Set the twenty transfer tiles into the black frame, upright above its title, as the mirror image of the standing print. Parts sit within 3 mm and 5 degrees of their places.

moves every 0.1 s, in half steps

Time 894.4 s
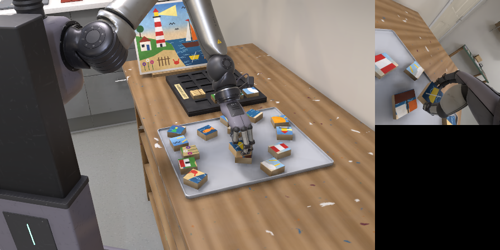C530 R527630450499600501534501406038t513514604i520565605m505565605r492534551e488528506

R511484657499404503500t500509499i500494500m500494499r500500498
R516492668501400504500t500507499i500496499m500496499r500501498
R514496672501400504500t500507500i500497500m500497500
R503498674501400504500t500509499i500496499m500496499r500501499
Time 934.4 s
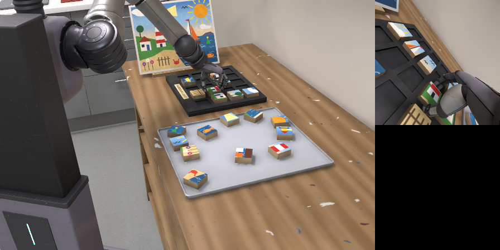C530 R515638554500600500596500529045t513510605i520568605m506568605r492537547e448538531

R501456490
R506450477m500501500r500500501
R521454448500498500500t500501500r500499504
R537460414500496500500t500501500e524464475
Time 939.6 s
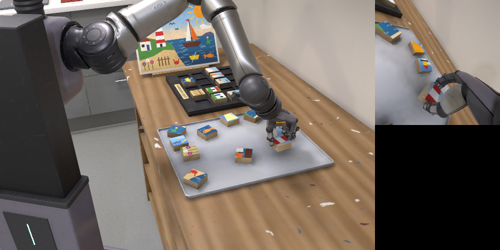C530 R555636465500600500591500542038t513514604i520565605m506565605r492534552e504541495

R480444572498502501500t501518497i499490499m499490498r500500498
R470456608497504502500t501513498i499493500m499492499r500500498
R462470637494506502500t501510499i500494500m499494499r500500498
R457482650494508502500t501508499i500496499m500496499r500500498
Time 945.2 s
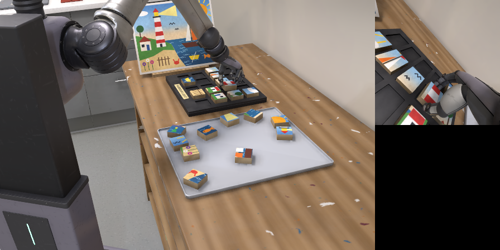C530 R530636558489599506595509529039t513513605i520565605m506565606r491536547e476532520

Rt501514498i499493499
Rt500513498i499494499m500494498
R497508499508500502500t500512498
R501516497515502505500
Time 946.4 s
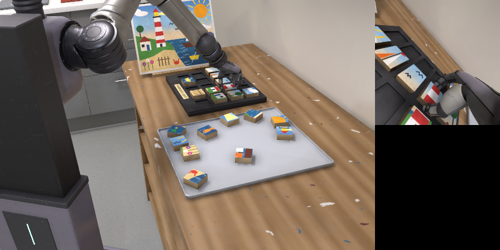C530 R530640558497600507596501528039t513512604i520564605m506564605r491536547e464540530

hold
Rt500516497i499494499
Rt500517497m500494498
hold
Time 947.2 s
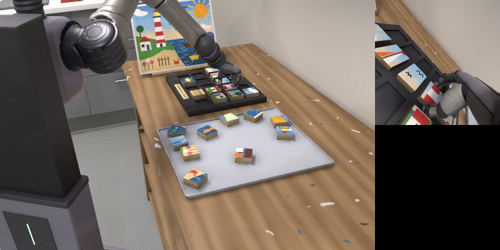C530 R530640558498600506596500528042t513510604i520565605m506565606r491536547e461542531

R494482499t500498500m500503500
R496466501t500498500i500502500
R500454493500504500500t500499500m500502500r500500501
R507448481500512500500i500501500r500499503
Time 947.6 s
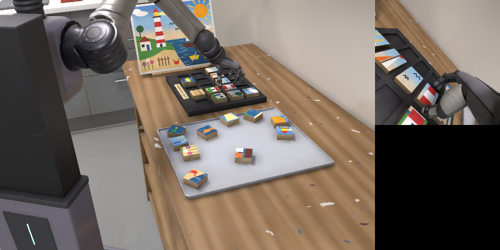C530 R530635558499600506596500527047t513508604i520568605m506569606r491536547e461537529

R516452459500530500500t500501500r501498505
R528460429498552501500i500501500m499500499r501498506
R537472407497572499500e540462459
R545482390497586499500m499500500r500500504e549474461
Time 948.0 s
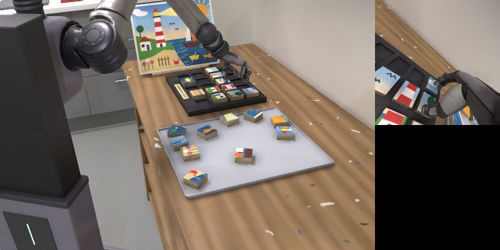C530 R535629547500600506600500498047t513509604i520568605m505569605r492534553e466530523

R550490382496592501500e555486464
R552494378496596501500t499501500e560498468
R551498376497596502500e563506469
R551498376497596502500e566512466
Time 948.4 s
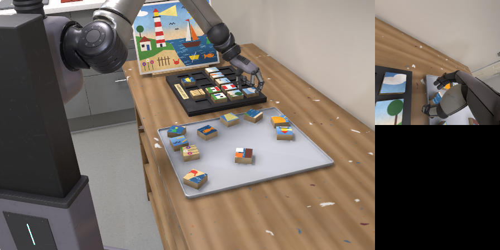C530 R544628527502600503585500448046t512510604i520568605m505569605r492534555e475528517

R551498376497596502500e571518463
R553498375497596502500e575524458
R553500375497596502500e578532454
R553502375498596501500
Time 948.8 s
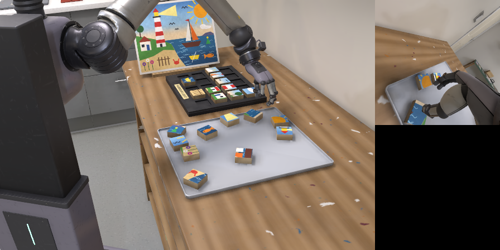C530 R553628507502600501546500411046t512510604i520568605m505569605r492534555e487531511

R552506378498594501500
R549512385499590503500
R542520399499576503500
R533526422499558503500
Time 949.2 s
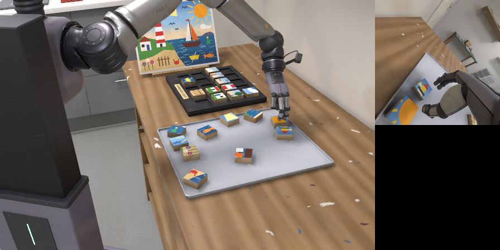C530 R561631489500600500499500400046t512510604i520568605m505569605r492534555e499540503

R519524449500538500500
hold
hold
R499500498500502500500
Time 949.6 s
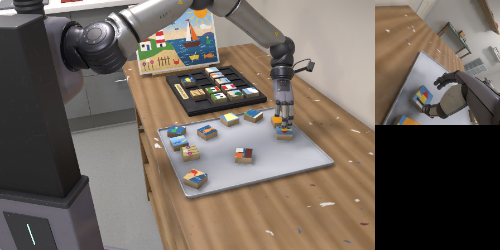C530 R562633484500600500487500401046t512510604i520568605m505569605r492534555e504545499

hold
hold
hold
hold
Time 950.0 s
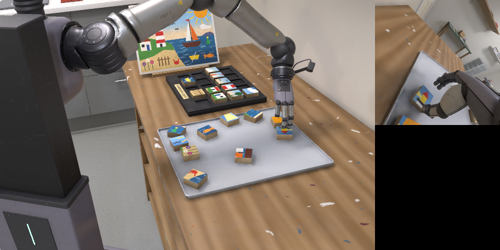C530 R563633484500600500487500401046t512510604i520568605m505569605r492534555e504546499

hold
hold
R497498502
hold
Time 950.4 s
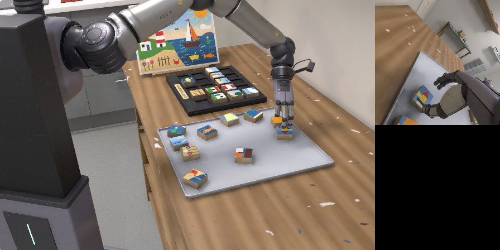C530 R563633485500600500487500401046t512510604i520568605m505569605r492534555e504546499

hold
hold
hold
R499516498t500498500i500503500m500502500
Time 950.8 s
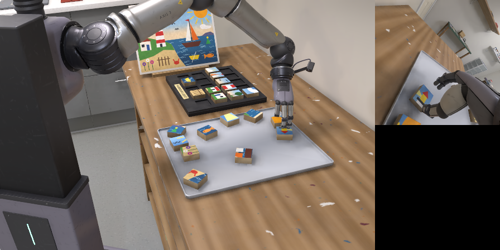C530 R562634485500600500487500401046t512510604i520569605m505569605r492534555e504546499

R499532498
R499542498t500498500
R499540498
R497530499
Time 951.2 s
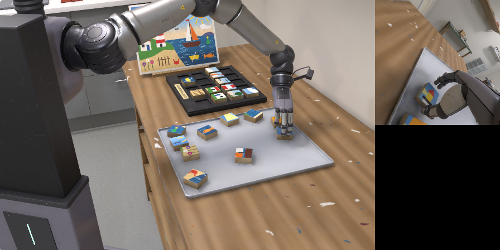C530 R563639485500600500487500401050t512508604i520571605m505571605r492534555e505550500

R497518499
R498510501
hold
hold
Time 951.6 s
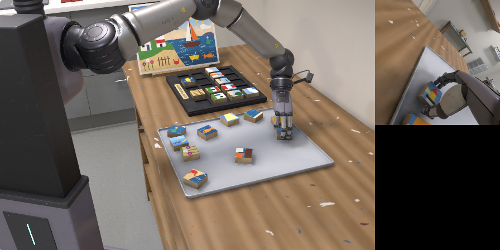C530 R563642485500600500487500401050t512508604i520571605m505571605r492534555e506552500

hold
hold
Rt500505500i500494500m500495500
R497500499
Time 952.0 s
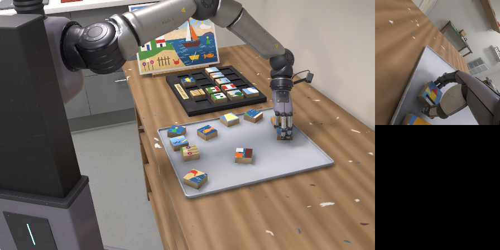C530 R563642485500600500487500401046t512510604i520568605m505568605r492534555e506552500

Rt500505500i500495500m500495500e505500492
Rt500503500m500498500
R499494498t502520496i499491499m500491498r500500498
R499488498t503535489i498483497m500484495
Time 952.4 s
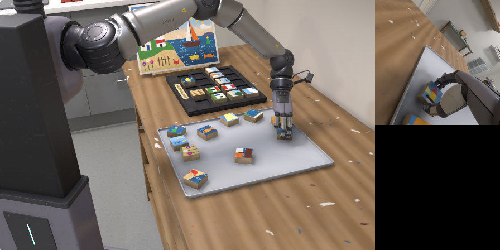C530 R563642485500600500487500401039t513514604i520566605m505566605r492534554e506552499

R497472499t504540485i498480495m500481493r500500497
R497456502t503533489i499482496m499483494
R493442512500492500500t503530491i499483497m499484495r500500498
R490438528500480500500t502523494i499487498m499487497r500500498
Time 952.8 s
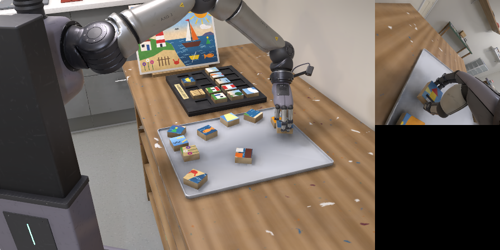C530 R562636485500600500489500401038t512514604i520565605m505565605r492534552e505547499

R485444558501458502500t501517497i499490499m500491498r500500498
R477456586502436503500t501512498i499493499m500493499r500500498
R473470608503420505500t500509499i499494500m500495499r500500498
R470482622503410505500t500507499i500496499m500496499r500501498e449458538
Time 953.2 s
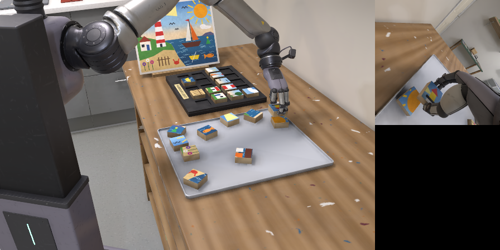C530 R559629499498600501523502403040t512513605i520565605m505565605r492534549e498539504

R469490628502406506500e452468533
R467496629502404506500t501511498i500495499m500495499e457474530
R465498630502404506500t501516497i499492499m500493498r500501499e461480528
R466498632502404506500t502521496i499490499m500490498e466486525
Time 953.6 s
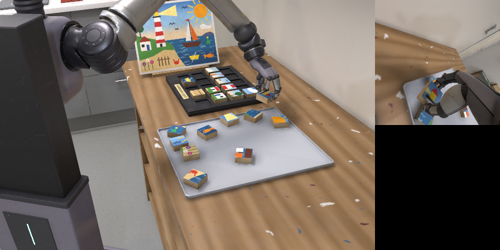C530 R554628520494600500570504428039t512513604i520565605m505565605r492535548e490534510

R466498632500406507500t502522495i499489498m500489497e473492520
R466498632499406506500e479496516
R466500632499406506500t502520496i499490499m499490498
R465500630499404506500
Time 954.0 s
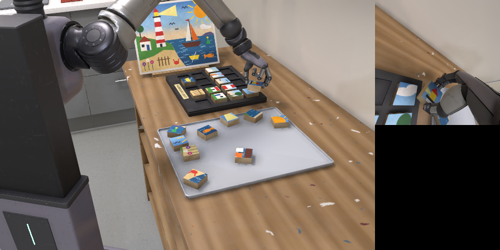C530 R550629539492600495594506467039t512513604i520565605m506565605r492536547e486533513

R466504624496408505500t501517497i499491499m499492498
R469508618496414505500t501515498i499492499m500493498
R474514593497432502500t501513498i500493499m500494498
R481516567498450501500t501512498i500494499
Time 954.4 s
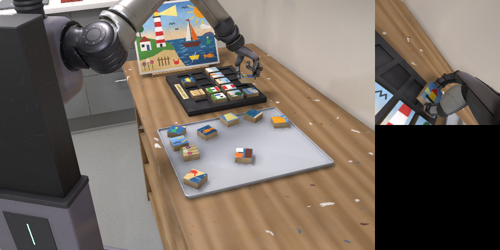C530 R544630559493599488598509519039t512513604i520565605m505565605r492536547e487536514

R488512536500472500500m500495499
hold
R496500505t501515498i499493499m500493499
Rt501517497i499492499m500492498
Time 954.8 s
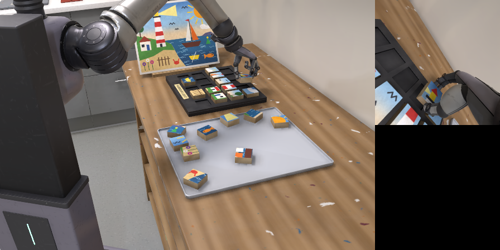C530 R544632563494599488596509527039t512513604i520565605m505565605r492536547e487538515

hold
hold
Rt502516497
hold
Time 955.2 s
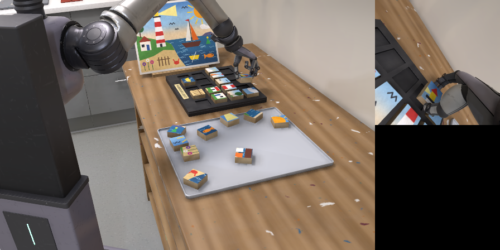C530 R544632563494599488596509527039t512513604i520565605m506565605r492536547e488538515

hold
R498498497500498500500
Rt501515498m499493499
hold
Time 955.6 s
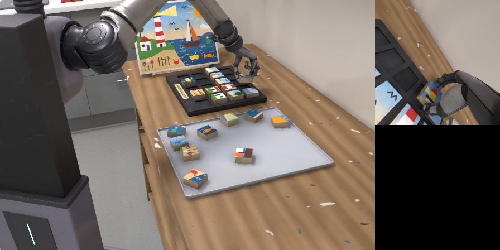C530 R544632562494599488596509528039t513513604i520565605m505565606r492536547e488538515

R499496498
hold
Rt500514498i499493499m500494498
R497506499t500513498
